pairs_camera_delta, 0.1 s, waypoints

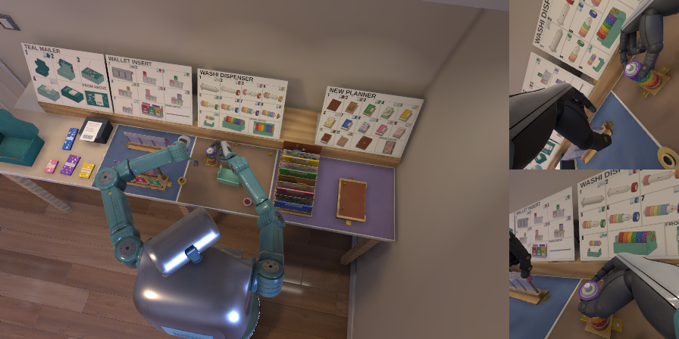R -212 -90 1579, -80 12 58, 18 -88 44, 26, tips 16 18 124, 15 74 125, 7 45 63. L -338 -85 1511, -34 37 87, -17 88 -44, 34, tips 15 -13 125, 15 -80 126, 6 -44 74. Base. Camera 1482, 0 -44 -90

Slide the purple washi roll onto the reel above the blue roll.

R: position x=+0 y=+0 z=-1 rotation rx=+0.3 ry=+0.0 rz=+0.1 grip=+8 thumb thumb_x=+0 thumb_y=-6 thumb_z=+0 index index_x=+0 index_y=+7 index_z=+0 middle middle_x=+0 middle_y=-1 middle_z=+5 | L: position x=+1 y=+0 z=+0 rotation rx=+0.0 ry=-0.2 rz=-0.1 grip=+1 thumb thumb_x=+0 thumb_y=+1 thumb_z=+0 index index_x=+0 index_y=-1 index_z=+0 middle middle_x=+0 middle_y=+0 middle_z=-1 | base forward=+0 left=+0 turn_left=+0.0
